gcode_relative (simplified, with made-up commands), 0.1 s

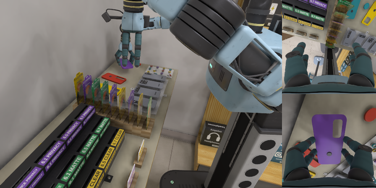R 479 -554 66, 0 -1 -100, -94 -34 0, 65, tips 19 -40 130, 19 42 131, -19 41 131, -19 -40 131. L 428 19 336, 0 0 -100, 0 -100 0, 112, tips 19 66 131, 19 -66 131, -19 -66 131, -19 66 131. Base. Camera 417 627 568, -4 -85 -53, -100 1 7

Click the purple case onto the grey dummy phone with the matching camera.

T1 G91 G1 X-13.3 Y9.1 Z0.3 A-0.1 B0.0 C3.7 S50.7
